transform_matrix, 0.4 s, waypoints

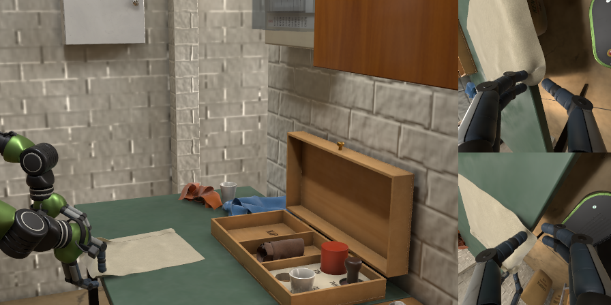R 277 -121 16, 44 29 -85, -70 -48 -53, 23, tips 0 -20 145, 12 19 147, -12 19 146. L 271 119 10, 58 -27 -77, -70 32 -64, 22, tips 0 20 146, 12 -19 147, -12 -19 147. Base. Camera 109 -1396 586, 35 91 -23, 93 -36 0
right matrix: 0.559 -0.702 0.441 0.277 -0.829 -0.476 0.294 -0.121 0.003 -0.530 -0.848 0.016; gripper: 0.023; thumb: 0.000 -0.020 0.145; index: 0.012 0.019 0.147; middle: -0.012 0.019 0.146
left matrix: -0.419 -0.695 0.584 0.271 -0.908 0.324 -0.266 0.119 -0.004 -0.641 -0.767 0.010; gripper: 0.022; thumb: 0.000 0.020 0.146; index: 0.012 -0.019 0.147; middle: -0.012 -0.019 0.147
base: 0.000 0.000 0.000

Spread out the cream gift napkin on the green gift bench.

right matrix: 0.559 -0.703 0.440 0.269 -0.829 -0.476 0.294 -0.125 0.003 -0.529 -0.849 0.014; gripper: 0.022
left matrix: -0.421 -0.696 0.582 0.253 -0.907 0.325 -0.268 0.122 -0.003 -0.641 -0.768 0.009; middle: -0.012 -0.020 0.147
